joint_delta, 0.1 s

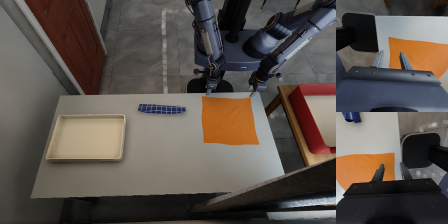R joints -4 33 4 128 -48 30 -38, 346 -163 86, 0 0 -100, -100 1 0, 44. L joints -15 40 7 124 -46 33 -27, 346 87 86, 0 0 -100, 100 0 0, 44. Torso joints 517. Base. Camera 1001 -374 986, -48 -1 -88, -5 100 1

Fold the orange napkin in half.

R478548459498452449547500 L486541460503457449534500 B500500500
